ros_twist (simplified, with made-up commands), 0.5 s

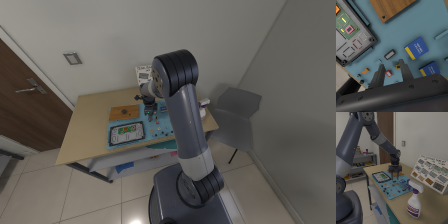R 498 123 57, 0 1 -100, 94 -34 -1, 37. Base. Camera 15 135 676, 61 -16 -77, -25 -97 0

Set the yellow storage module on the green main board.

twist: {linear: {x: 0.014, y: -0.054, z: -0.011}, angular: {x: 0.00, y: -0.01, z: -0.14}}
gripper: {position: 0.037}
cmd_vel: {linear: {x: 0.000, y: 0.000}, angular: {z: 0.000}}
